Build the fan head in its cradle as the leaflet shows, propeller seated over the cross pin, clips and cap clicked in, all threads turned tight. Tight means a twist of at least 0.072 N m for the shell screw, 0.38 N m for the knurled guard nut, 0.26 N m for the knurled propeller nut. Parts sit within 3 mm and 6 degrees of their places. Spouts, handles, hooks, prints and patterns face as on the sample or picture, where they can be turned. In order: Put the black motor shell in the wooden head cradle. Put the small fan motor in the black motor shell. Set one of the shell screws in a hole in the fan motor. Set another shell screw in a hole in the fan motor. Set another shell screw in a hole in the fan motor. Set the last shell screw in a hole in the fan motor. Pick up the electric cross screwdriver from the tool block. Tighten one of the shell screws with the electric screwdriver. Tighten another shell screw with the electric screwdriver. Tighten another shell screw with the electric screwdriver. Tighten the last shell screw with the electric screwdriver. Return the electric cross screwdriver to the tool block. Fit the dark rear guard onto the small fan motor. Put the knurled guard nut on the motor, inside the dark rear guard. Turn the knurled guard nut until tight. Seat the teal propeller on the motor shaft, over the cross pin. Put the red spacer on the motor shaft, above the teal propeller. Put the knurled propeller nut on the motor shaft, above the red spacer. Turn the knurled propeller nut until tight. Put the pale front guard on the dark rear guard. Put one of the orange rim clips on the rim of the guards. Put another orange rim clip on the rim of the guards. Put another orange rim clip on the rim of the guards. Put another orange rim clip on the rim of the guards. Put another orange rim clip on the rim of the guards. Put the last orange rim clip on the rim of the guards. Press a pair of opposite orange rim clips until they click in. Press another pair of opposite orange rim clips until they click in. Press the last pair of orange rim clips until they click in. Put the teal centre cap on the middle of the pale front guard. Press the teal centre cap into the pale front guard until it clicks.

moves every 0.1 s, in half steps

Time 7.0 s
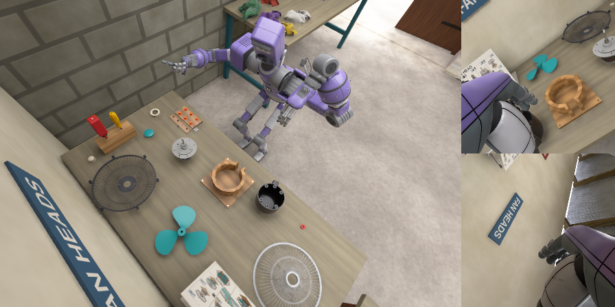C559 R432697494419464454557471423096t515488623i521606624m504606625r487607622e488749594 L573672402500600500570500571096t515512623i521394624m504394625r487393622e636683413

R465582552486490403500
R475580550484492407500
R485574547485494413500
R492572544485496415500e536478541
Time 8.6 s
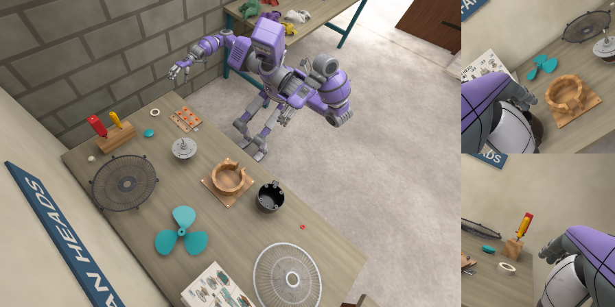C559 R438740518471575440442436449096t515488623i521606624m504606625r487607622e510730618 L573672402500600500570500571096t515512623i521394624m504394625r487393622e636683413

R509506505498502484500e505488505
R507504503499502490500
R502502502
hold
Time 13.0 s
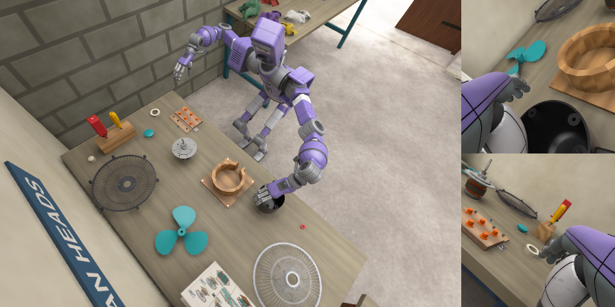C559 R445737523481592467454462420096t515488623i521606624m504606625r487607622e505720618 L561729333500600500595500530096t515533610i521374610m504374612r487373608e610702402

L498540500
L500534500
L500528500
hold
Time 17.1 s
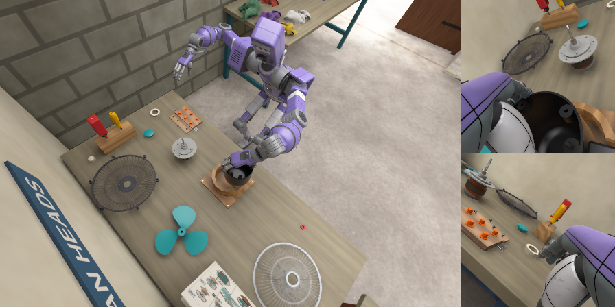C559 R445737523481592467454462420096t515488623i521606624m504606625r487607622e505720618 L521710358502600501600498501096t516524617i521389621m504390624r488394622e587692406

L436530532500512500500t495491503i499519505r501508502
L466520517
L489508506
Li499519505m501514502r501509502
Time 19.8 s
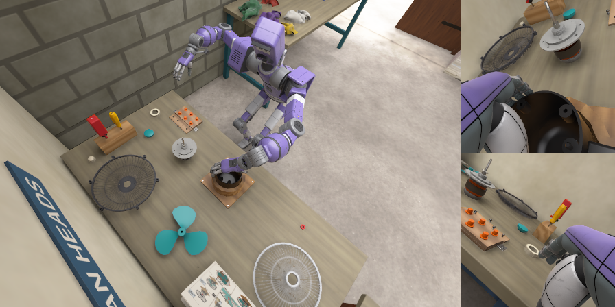C559 R445737523481592467454462420096t515488623i521606624m504606625r487607622e505720618 L514733360502600502600498496096t514533610i521379614m504378615r488380613e587705404

L500496500t501497502i500499500r500497498
L500472500
L500446500
L500436500t500498501
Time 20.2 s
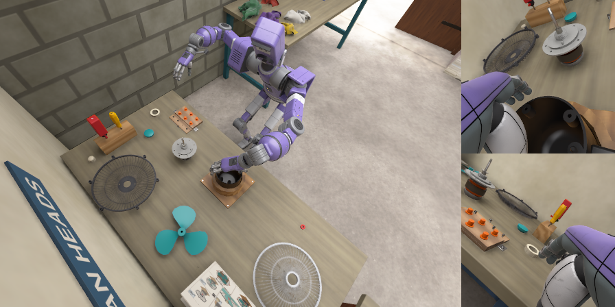C559 R445737523481592467454462420096t515488623i521606624m504606625r487607622e505720618 L514727360502600503600498496096t515530612i521378614m504377615r488377611e586702405

L500446500t500498501
L500470500t500499501
hold
L500500500
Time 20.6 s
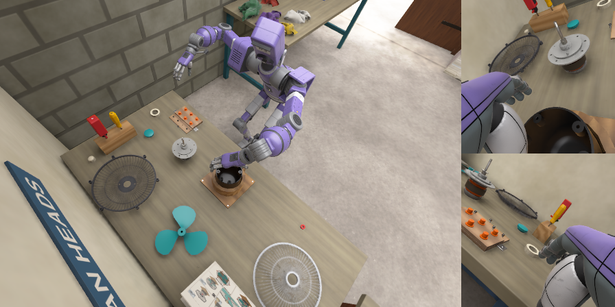C559 R445737523481592467454462420096t515488623i521606624m504606625r487607622e505720618 L514720360502600503600498496096t515528613i521378614m504377615r488377611e583697406

hold
L503500504
L517500516
L533500529
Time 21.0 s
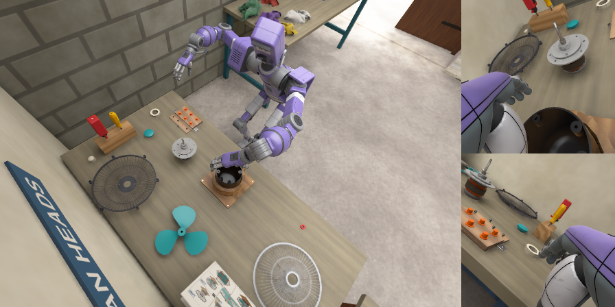C559 R445737523481592467454462420096t515488623i521606624m504606625r487607622e505720618 L515720362502600502600498496096t515529613i521378614m504377615r488377611e585698405

L538500537e576522481
L531500534
L519500521
hold
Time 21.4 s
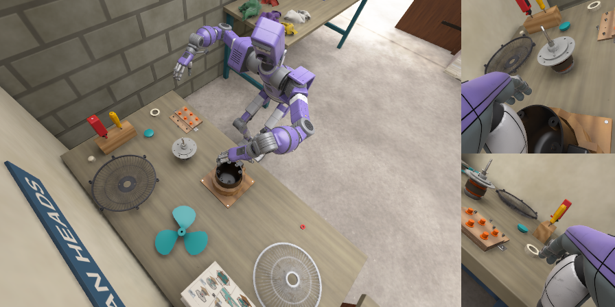C559 R445737523481592467454462420096t515488623i521606624m504606625r487607622e505720618 L522720368502600502600498496096t515529613i521378614m504377615r488377611e598702402

hold
hold
R500498500 L500498500
R500490500e498504498 L500490500e492498501
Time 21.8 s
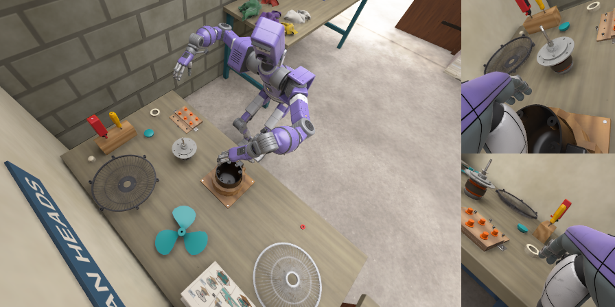C559 R445737523481592467454462420096t515488623i521606624m504606625r487607622e505720618 L522720368502600502600498496096t515529613i521378614m504377615r488377611e598702402

R500480500e495502497 L500478500e486492504
R500470500e495494497 L500468500e485482506
R500462502e495484497 L500460500e487470508
R500452500e493478495 L500454500e485462508
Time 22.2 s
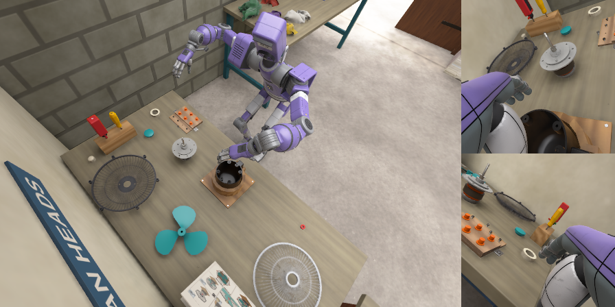C559 R445732523481592466454461420096t515488623i521606624m504606625r487607622e504719618 L522715368502600503600498496096t515529613i521378614m504377615r488377611e596699404

R500444500500498502500e491474495 L500446500e483456511
R500448500e493472495 L500448500e485456510
R500450500e493468497 L500450500e487456510
R500454500e495468497 L500454500e489458508
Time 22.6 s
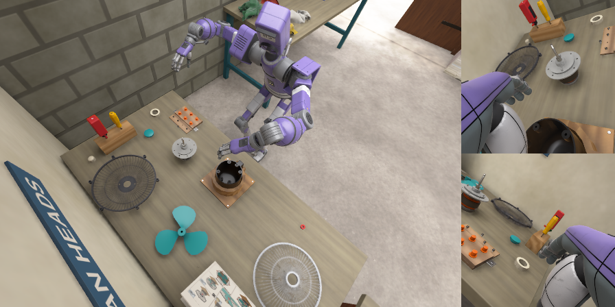C559 R445720523480592466455461420096t515488623i521606624m504606625r487607622e502713617 L522703368502600503600498496096t515529613i521378614m504377615r488377611e593689406

R500456500e495468497 L500456500e491458507
R500454500e495466497 L500452500e493454507
R500458500e496468499 L500458500e493458507
R500462500e498472498 L500462500e493462507
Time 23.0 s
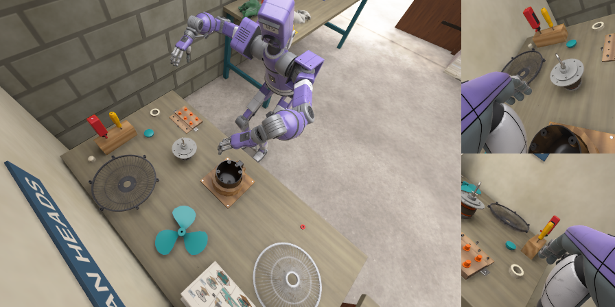C559 R445711523480592466455461420096t515488623i521606624m504606625r487607622e501706616 L522693368502600503600498496096t515529613i521378614m504377615r488377611e591681407

R500460498e497470496 L500460500e493460507
R500456498e498466498 L498454500e493454509
R500452500e498462498 L498450500e491450509
R500450500e498460498 L500450500498500500500e493450509
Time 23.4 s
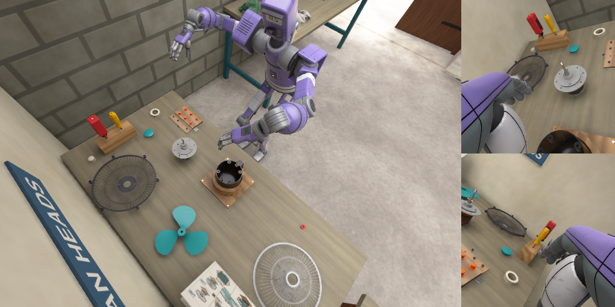C559 R445702523480592466455461420096t515488623i521606624m504606625r487607622e500699615 L522684368502600502600498496096t515529613i521378614m504377615r488377611e589671409

R500452500498500500500e498462498 L500454500e493452509
R500454500e498464498 L500454500e493452509
R500460500e498466498 L500458500e493454509
R500462500e498468498 L500462500e495458509
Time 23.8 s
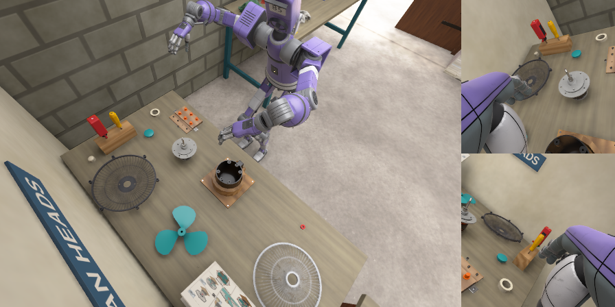C559 R445693523480592466455460420096t515488623i521606624m504606625r487607622e500692615 L522675368502600502600499496096t515529613i521378614m504377615r488377611e588662411

R500462500e498468498 L500462500e494456511
R500462500e500468498 L500462500e494456511
R500462500e500466498 L502462500e494452513
R500454500e500460498 L500454500e492442517
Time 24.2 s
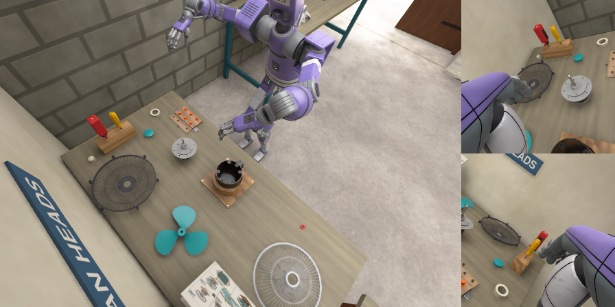C559 R445686523480592466455460420096t515488623i521606624m504606625r487607622e500685614 L522668368502600502600499496096t515529613i521378614m504377615r488377611e586652413

R500456500e500458498 L500456500e489438520
R500458500e500458498 L500456500e487432524
R500466500e502458500 L498466500e488430526
R500476500502500500500e504466501 L498478498e486434528
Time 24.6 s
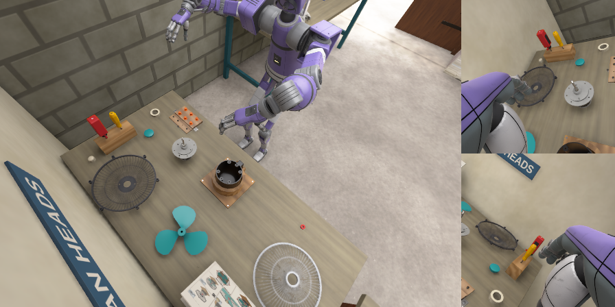C559 R445677523480592466455460420096t515488623i521606624m504606625r487607622e500677614 L522659368502600502600499496096t515529613i521378614m504377615r488377611e584638418

R500486500e502480498 L500490498502500500500e483446525
R500498500502500498500e499498496 L498504498e484470517
hold
hold
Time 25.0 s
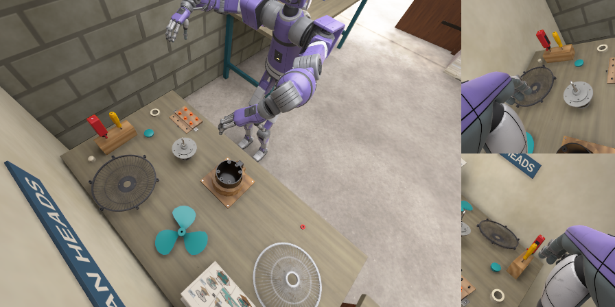C559 R445676523482593467454462419096t515488623i521606624m504606625r487607622e500675614 L521659368502600503600498496096t515529613i521378614m504377615r488377611e581631421

hold
R500496500
hold
L500498500 B507503491
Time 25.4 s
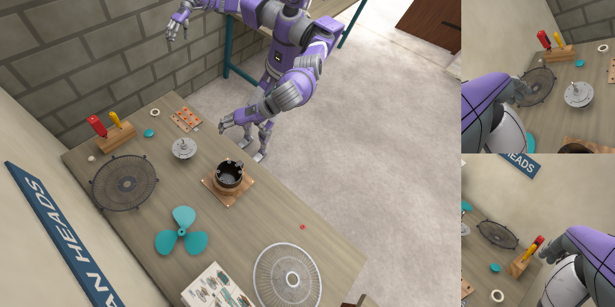C559 R445675523481592467455462420096t515488623i521606624m504606625r487607622e500675614 L522658368502600503600498496096t515529613i521378614m504377615r488377611e581631421

B520509475
B535515456
B546519443
B552520437
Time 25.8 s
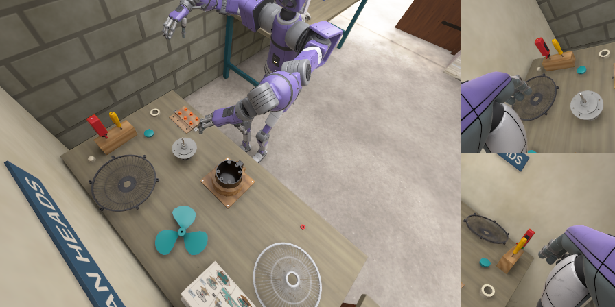C559 R440675526478592469446462425096t515488623i521606624m504606625r487607622e504675611 L500658364502600503599499485096t515529613i521378614m504377615r488377611e565632411

B552520437
B545518443
B531513459
B516507478
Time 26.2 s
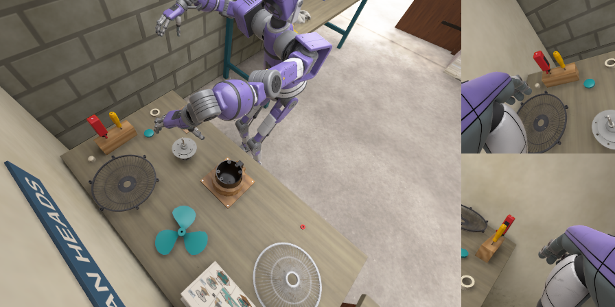C559 R432675531473593473435462434096t515488623i521606624m504606625r487607622e509675605 L465659361503600503595498470096t515529613i521378614m504377615r488377611e537632398

hold
hold
hold
hold
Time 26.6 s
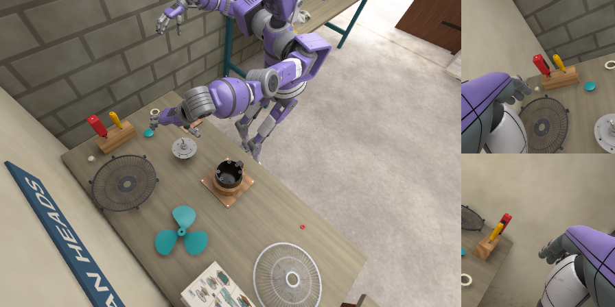C559 R433675533473592473435462435096t515488623i521606624m504606625r487607622e510674605 L464658363502600502595498469096t515529613i521378614m504377615r488377611e536631398

hold
hold
hold
hold
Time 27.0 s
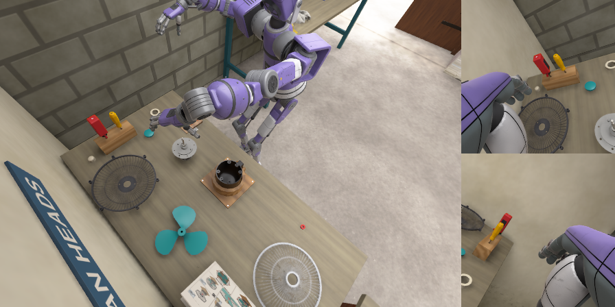C559 R433675532473592473434462435096t515488623i521606624m504606625r487607622e510675605 L464658363502600502595498469096t515529613i521378614m504377615r488377611e536632398

hold
hold
R500500500 L500500500t500499501i500501502
Lt500495504i501506505m501503503r500514505
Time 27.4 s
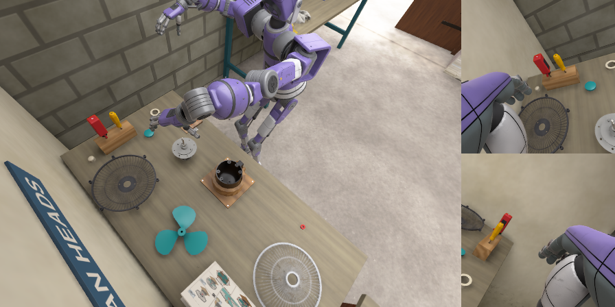C559 R433675532473592473434462435096t515488623i521606624m504606625r487607622e510674605 L464658363502600502595498469096t515529613i521378614m504377615r488377611e536632397

Lt501490507i502512509m502509507r500551502
Lt499486508i502513508m502513509r501577475
Lt502488506i502511506m502513508r502564456
Lt501493503m501508504r502531455
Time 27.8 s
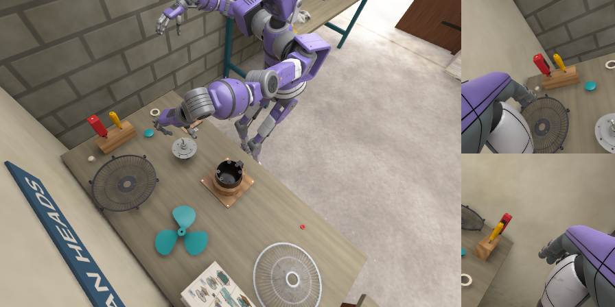C559 R433675532473592473434462435096t515488623i521606624m504606625r487607622e510675605 L464658363502600502595498469096t515515622i523391623m506390624r489453591e536632397

Lt500497501
hold
Lr500500497
hold
hold
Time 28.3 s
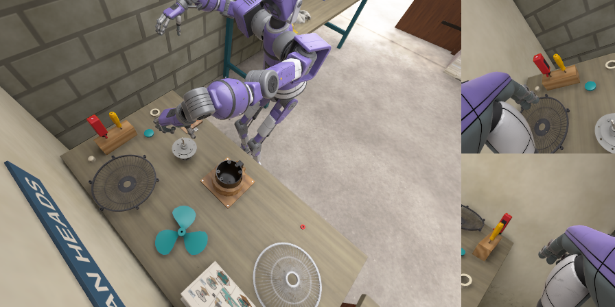C559 R433675532473592473434462435096t515488623i521606624m504606625r487607622e510675605 L464658363502600502595498469096t515512623i524394624m506393625r490460566e536632397

hold
L497516509500496500500t500492501i500507501m500504500
L495532519500490500500t500486501i500512501m500510500
L496546525500488500500t500484501i500514501m500512500
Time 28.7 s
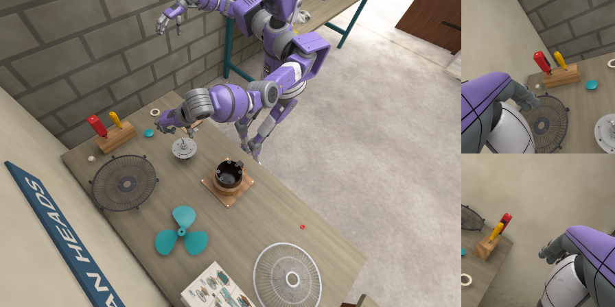C559 R433675532473592473434462435096t515488623i521606624m504606625r487607622e510675605 L463662365502600502596498473085t515502624i524404625m506400625r490460566e538641394

L493552531500482500500t500486500i500512500m500512500
L490576544500472500500t500486500i500512500m500512500
L488594554500466502500t500488500i500512500m500512500
L490600558498464502500t500494500i500510500m500512500
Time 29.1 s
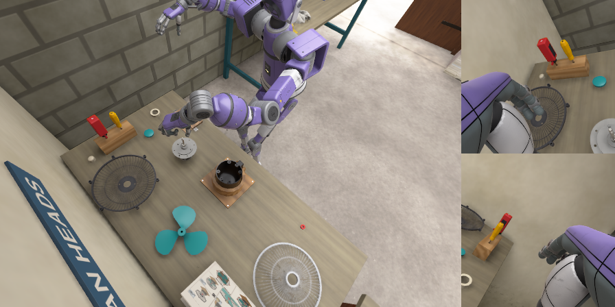C559 R433675532473592473434462435096t515488623i521606624m504606625r487607622e510675605 L461678374501600502600499493054t515486624i524419625m506415625r490460566e544662391

L491600562498462502500t500496500i500505500m500506500
L492596566498462502500i500503500m500505500
L490594566500462500500m500501500
L490598568500460500500t501490499i499506499m500505499r500499498
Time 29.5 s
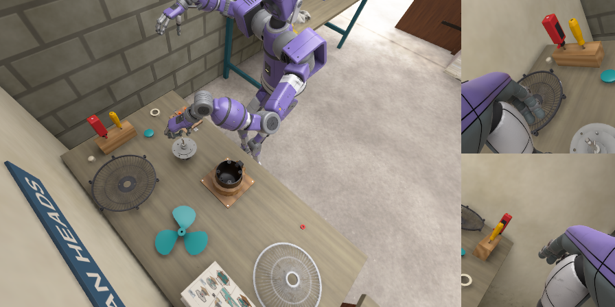C559 R433675532473592473434462435096t515488623i521606624m504606625r487607622e510675605 L459698387501600501598499520046t515484624i524423625m506421625r490460566e550680394

L492590558498464500500t500499500i500501500m500501500r500499500
L497582547498470500500i500499500m500502500r500500501
L496558529500478500500
L498530512
